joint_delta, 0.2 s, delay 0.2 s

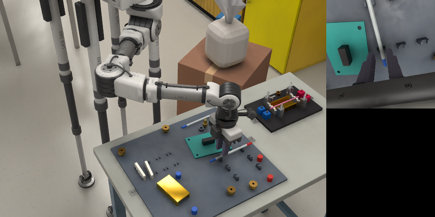R joints 64 93 -89 102 93 -91 -37, 732 -116 53, 0 0 -100, 97 -26 0, 22. Torso joints 665. Base. Camera 1258 -885 1038, -54 52 -66, 70 72 0

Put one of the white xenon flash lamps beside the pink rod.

R489498500497498501508500
